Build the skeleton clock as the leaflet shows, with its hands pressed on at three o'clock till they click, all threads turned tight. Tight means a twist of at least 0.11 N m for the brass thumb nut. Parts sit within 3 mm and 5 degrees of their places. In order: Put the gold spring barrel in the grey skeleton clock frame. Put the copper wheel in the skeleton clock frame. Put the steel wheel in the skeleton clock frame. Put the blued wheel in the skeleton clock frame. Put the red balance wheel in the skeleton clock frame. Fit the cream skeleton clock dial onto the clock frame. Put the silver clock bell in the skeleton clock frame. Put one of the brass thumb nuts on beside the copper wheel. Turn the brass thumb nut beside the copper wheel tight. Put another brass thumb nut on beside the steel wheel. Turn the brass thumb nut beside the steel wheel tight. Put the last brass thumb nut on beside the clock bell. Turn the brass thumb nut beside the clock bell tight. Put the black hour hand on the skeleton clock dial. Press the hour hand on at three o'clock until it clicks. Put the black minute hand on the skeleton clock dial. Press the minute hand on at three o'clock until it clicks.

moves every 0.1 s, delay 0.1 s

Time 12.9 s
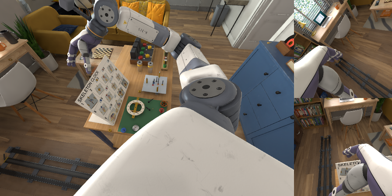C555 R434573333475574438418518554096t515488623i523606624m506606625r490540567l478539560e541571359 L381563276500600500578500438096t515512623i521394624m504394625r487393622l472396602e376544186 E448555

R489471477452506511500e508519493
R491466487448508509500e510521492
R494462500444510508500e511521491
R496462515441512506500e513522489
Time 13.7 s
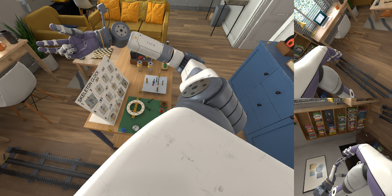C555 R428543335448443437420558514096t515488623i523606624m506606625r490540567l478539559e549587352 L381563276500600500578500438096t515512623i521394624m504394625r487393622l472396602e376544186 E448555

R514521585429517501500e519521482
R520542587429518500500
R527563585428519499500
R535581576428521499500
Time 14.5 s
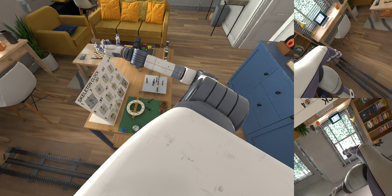C555 R450589400461486591409522465096t515488623i523606624m506606625r490540567l478539559e567600337 L381563276500600500578500438096t515512623i521394624m504394625r487393622l472396602e376544186 E448555

R569578508451525491500e521501484
R571544513465520488500e518497488
R567518515475514488500e516494492
R563506510478508489500e515492494
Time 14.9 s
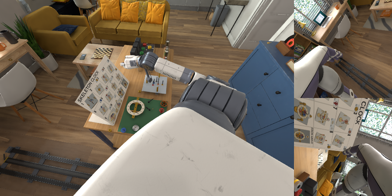C555 R479624404496554584402514486096t515488623i523606624m506606625r490540567l478539559e576600331 L380563276500600500578500438096t515512623i521394624m504394625r487393622l472396602e376544186 E448555

R557502501478504491500e514492494
R550501491477502494500e513492494
R544502481475501496500e513493494
R539500475475499497500e512492495
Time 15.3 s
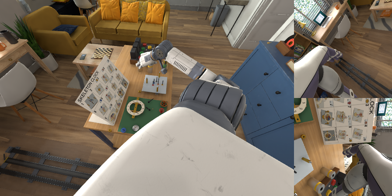C555 R503628404510577563403522488096t515488623i523606624m506606625r490540567l478539559e582597327 L380563276500600500578500438096t515512623i521394624m504394625r487393622l472396602e376544186 E448555

R534496472476497498500
R529492471478496500500
R526489472480495501500
R522486474482494502500e509491497
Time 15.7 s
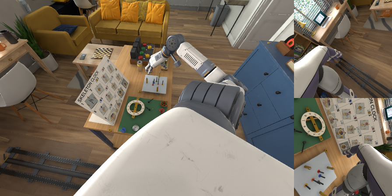C555 R518627391510594533404518479096t515488623i523606624m506606625r490540567l478539559e587595324 L380563276500600500578500438096t515512623i521394624m504394625r487393622l472396602e376544186 E448555

R519484477485493502500e509490498
R517484480487493503500e508492497
R515485482489494503500e506494498
R513486485491494502500e505495498
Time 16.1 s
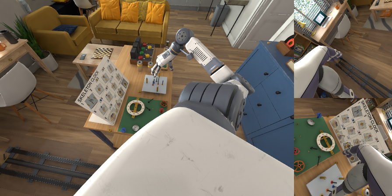C555 R526622381505599512406508467096t515488623i523606624m506606625r490540567l478539559e590592323 L381563276500600500578500438096t515512623i521394624m504394625r487393622l472396602e376544186 E448555

R510488488493495502500e504496498
R508490491495496502500e503496499
R505493493496497501500
R503496496
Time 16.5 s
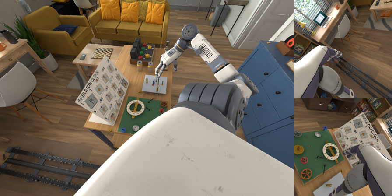C555 R530617375501600502408501460096t515488623i523606624m506606625r490540567l478539559e592590322 L381563276500600500578500438096t515512623i521394624m504394625r487393622l472396602e376544186 E448555

hold
hold
R500500500
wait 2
R499494491500502501500t500511501i500485501m500488500
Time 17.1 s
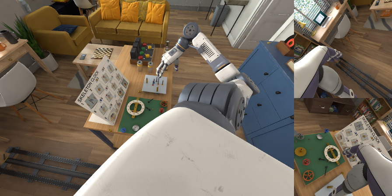C555 R531616374500600500409501459096t515488623i523606624m506606625r490540567l478539559e592590322 L381563276500600500578500438096t515512623i521394624m504394625r487393622l472396602e376544186 E448555

R497489480500503501500
R494489464500505500500t500513501i500488500m500488500
R492493452500506500500t500512500i501489500m500488500
R491499446499507500500t500512500i501488500m500488500
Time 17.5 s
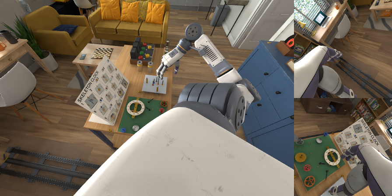C555 R529612363500600501407500464075t515501625i523589625m506593625r490540567l478539559e594593317 L381563276500600500578500438096t515512623i521394624m504394625r487393622l472396602e376544186 E448555

R491504446499507500500t500511500i500488500m500488500
R492517450499507500500t500511500i500488500m500488500e506517454
R493529457500507501500t500510500i500489500m500488500
R494541465500507501500t500510500i500494500m500493500
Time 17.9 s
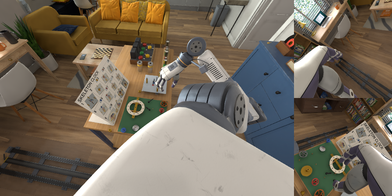C555 R526616343500600500404500473044t515516625i524573626m506576625r490540567l478539559e596601300 L381563276500600500578500438096t515512623i521394624m504394625r487393622l472396602e376544186 E448555

R496548473500507500500t500508500i500497500m500495500
R497553481499507500500t500503500m500497500
R498554487500507500500t500503499i500497499m500497499
R498555491500507500500t501513497i499493498m500492498r500501498l501501498
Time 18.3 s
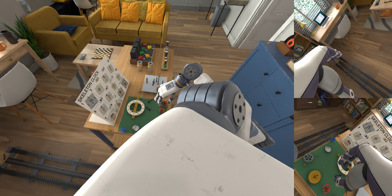C555 R524636332500600500401500483030t515524625i524568626m506569625r490540567l478539559e595607280 L381563276500600500578500438096t515512623i521394624m504394625r487393622l472396602e376544186 E448555

R499555493500507501500t500501500i500501500m501499500r500501500l501500500
R499555495500507501500i500503501
R500554497500507500500
R500547498500506500500e484512482
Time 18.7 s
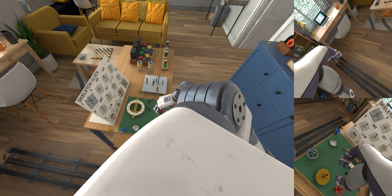C555 R524659330499600499400499493026t515527624i524568625m507567625r490540566l479539559e590612267 L381563276500600500578500438096t515512623i521394624m504394625r487393622l472396602e376544186 E448555

R500537499501505500500
R499521499501503500500
R500507500
hold
